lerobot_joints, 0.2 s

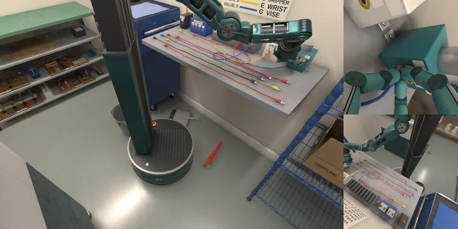R joints 10 47 50 34 -98 -3, 713 23 937, 68 39 -63, 74 -39 55, 4, tips 0 -10 148, 8 5 153, -10 6 150. Torso joints 699. Base. Camera 161 -794 1391, -5 69 -72, 100 4 -3
{"j1.pos": 10.1, "j2.pos": 46.8, "j3.pos": 49.8, "j4.pos": 33.6, "j5.pos": -98.4, "j6.pos": -3.1, "grip.pos": 3, "thumb_x.pos": 0.0, "thumb_y.pos": -10.1, "thumb_z.pos": 148.5, "index_x.pos": 8.2, "index_y.pos": 4.8, "index_z.pos": 153.5, "middle_x.pos": -10.0, "middle_y.pos": 5.8, "middle_z.pos": 150.4, "t1.pos": 699.4, "forward.pos": 0.0, "left.pos": 0.0, "turn_left.pos": 0.0}

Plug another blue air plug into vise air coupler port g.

{"j1.pos": 10.4, "j2.pos": 46.8, "j3.pos": 49.8, "j4.pos": 33.6, "j5.pos": -98.7, "j6.pos": -3.2, "grip.pos": 9, "thumb_x.pos": 0.0, "thumb_y.pos": 11.4, "thumb_z.pos": 134.2, "index_x.pos": 8.9, "index_y.pos": 4.6, "index_z.pos": 152.8, "middle_x.pos": 20.5, "middle_y.pos": -11.9, "middle_z.pos": 123.2, "t1.pos": 699.3, "forward.pos": 0.0, "left.pos": 0.0, "turn_left.pos": 0.0}
